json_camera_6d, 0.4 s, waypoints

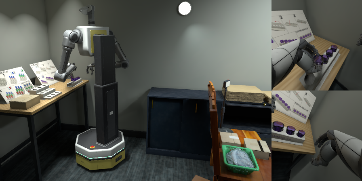R -585 -218 2707, -17 90 39, -78 -37 50, 53, tips 13 16 134, 26 85 135, 7 85 135, -11 44 71. L -758 -165 2531, 33 69 64, 75 22 -62, 32, tips 15 -27 134, 26 -77 135, 6 -74 134, -11 -47 60. Base. Camera 665, 1 -96 -28
{"right": {"position": [-0.585, -0.218, 2.707], "rotation": [-0.598, 0.220, -0.771, -0.782, -0.370, 0.501], "gripper": 0.053, "thumb": [0.013, 0.016, 0.134], "index": [0.026, 0.085, 0.135], "middle": [0.007, 0.085, 0.135], "ring": [-0.011, 0.044, 0.071]}, "left": {"position": [-0.758, -0.165, 2.531], "rotation": [0.575, -0.686, 0.446, 0.751, 0.225, -0.621], "gripper": 0.032, "thumb": [0.015, -0.027, 0.134], "index": [0.026, -0.077, 0.135], "middle": [0.006, -0.074, 0.134], "ring": [-0.011, -0.047, 0.060]}, "base": [0.000, 0.000, 0.000]}

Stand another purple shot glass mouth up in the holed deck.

{"right": {"position": [-0.585, -0.218, 2.707], "rotation": [-0.598, 0.221, -0.771, -0.782, -0.370, 0.501], "gripper": 0.053, "thumb": [0.013, 0.017, 0.134], "index": [0.026, 0.086, 0.135], "middle": [0.007, 0.085, 0.135], "ring": [-0.011, 0.044, 0.071]}, "left": {"position": [-0.758, -0.143, 2.538], "rotation": [0.574, -0.687, 0.446, 0.751, 0.225, -0.621], "gripper": 0.017, "thumb": [0.016, -0.056, 0.124], "index": [0.024, -0.060, 0.131], "middle": [0.006, -0.062, 0.130], "ring": [-0.011, -0.047, 0.060]}, "base": [0.000, 0.000, 0.000]}
